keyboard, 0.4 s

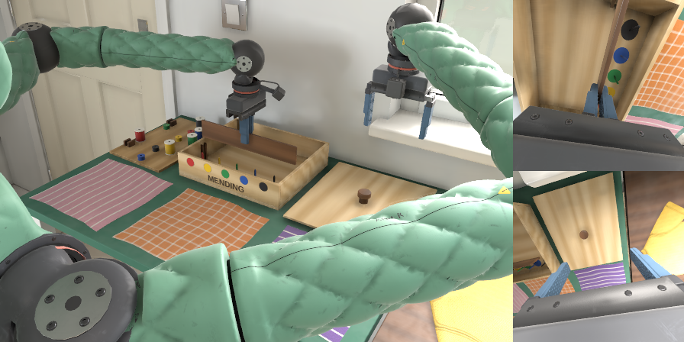R 296 438 964, 0 100 0, 84 0 -54, 110. L -24 558 1149, 0 100 0, -54 0 -84, 5. Base. Camera 671, 0 50 87, 100 0 0

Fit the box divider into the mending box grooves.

L> f7 s1 x5
